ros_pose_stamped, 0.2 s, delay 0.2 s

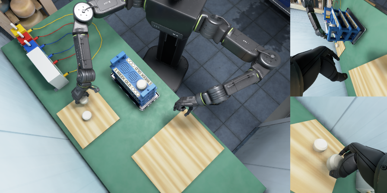R 671 -255 79, 0 0 -100, 93 -36 0, 32, tips 13 8 105, 13 70 105, 5 37 55, -8 33 50, -18 33 45. L 518 258 207, 65 1 -76, 0 100 1, 30, tips 13 -10 104, 13 -68 106, 5 -37 62, -8 -34 56, -18 -32 50. Base. Camera 762 177 1123, -25 -11 -96, -45 89 1
right_pose: {position: {x: 0.6715, y: -0.2549, z: 0.0788}, orientation: {x: 0.824, y: 0.566, z: 0.000, w: 0.000}}
right_gripper: {position: 0.0324}
right_thumb: {thumb_x: 0.0128, thumb_y: 0.0082, thumb_z: 0.1047}
right_index: {index_x: 0.0125, index_y: 0.0697, index_z: 0.1051}
right_middle: {middle_x: 0.0054, middle_y: 0.0367, middle_z: 0.0551}
right_ring: {ring_x: -0.0084, ring_y: 0.0334, ring_z: 0.0499}
right_little: {little_x: -0.0179, little_y: 0.0329, little_z: 0.0450}
left_pose: {position: {x: 0.5185, y: 0.2584, z: 0.2069}, orientation: {x: 0.000, y: 0.939, z: 0.003, w: 0.343}}
left_gripper: {position: 0.0303}
left_thumb: {thumb_x: 0.0128, thumb_y: -0.0097, thumb_z: 0.1042}
left_index: {index_x: 0.0131, index_y: -0.0684, index_z: 0.1056}
left_middle: {middle_x: 0.0053, middle_y: -0.0369, middle_z: 0.0621}
left_ring: {ring_x: -0.0085, ring_y: -0.0340, ring_z: 0.0557}
left_little: {little_x: -0.0179, little_y: -0.0325, little_z: 0.0499}
base: {forward: 0.0000, left: 0.0000, turn_left: 0.000}

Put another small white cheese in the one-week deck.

right_pose: {position: {x: 0.6028, y: -0.1931, z: 0.1447}, orientation: {x: 0.814, y: 0.581, z: -0.002, w: -0.003}}
right_gripper: {position: 0.0177}
right_thumb: {thumb_x: 0.0133, thumb_y: 0.0158, thumb_z: 0.1045}
right_index: {index_x: 0.0135, index_y: 0.0627, index_z: 0.1055}
right_middle: {middle_x: 0.0054, middle_y: 0.0377, middle_z: 0.0541}
right_ring: {ring_x: -0.0085, ring_y: 0.0336, ring_z: 0.0497}
right_little: {little_x: -0.0179, little_y: 0.0339, little_z: 0.0440}
left_pose: {position: {x: 0.5185, y: 0.2586, z: 0.2069}, orientation: {x: 0.000, y: 0.939, z: 0.003, w: 0.343}}
left_thumb: {thumb_x: 0.0129, thumb_y: -0.0098, thumb_z: 0.1042}
left_index: {index_x: 0.0131, index_y: -0.0686, index_z: 0.1056}
left_middle: {middle_x: 0.0054, middle_y: -0.0371, middle_z: 0.0619}
left_little: {little_x: -0.0177, little_y: -0.0325, little_z: 0.0500}
